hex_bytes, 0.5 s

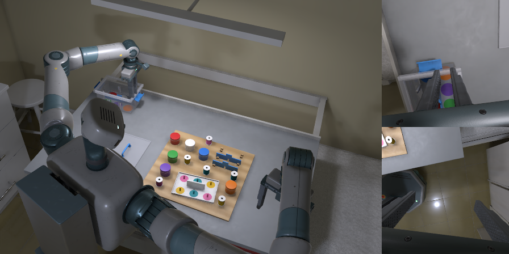R 321 1068 728, 0 100 0, 77 0 -64, 128. L -230 1309 1602, 0 100 0, -35 0 -94, 22. Base. Camera 1431, 3 69 72, 100 -4 0

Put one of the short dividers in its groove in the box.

7FF804801800800800000D769FC83D80C7EE81BD47800800800
